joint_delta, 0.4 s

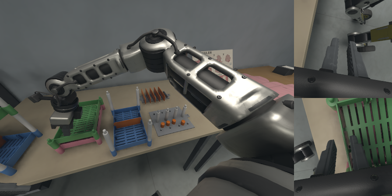R joints 106 1 -115 76 -64 52 -9, 478 109 132, 9 33 -94, 97 -26 0, 24. L joints 85 79 -87 128 118 -70 118, 298 190 156, -15 -55 -82, -96 27 0, 16. Torso joints 344. Base. Head -30 37. Camera 115 -44 471, 69 -40 -61, -50 -86 0

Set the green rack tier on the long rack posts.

R461491476492474465504500 B500500500
